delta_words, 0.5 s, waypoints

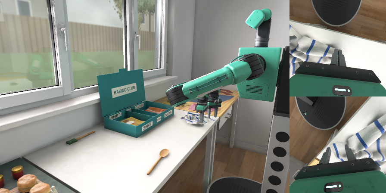R 517 507 1420, 0 100 0, -95 0 -32, 47. L 398 497 1295, 1 100 1, -52 1 -86, 3. Base. Camera 543, 0 24 97, 100 0 0

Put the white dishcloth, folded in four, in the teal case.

R right 2 down 17 near 2 cw 1 L right 0 open 2 B500500500
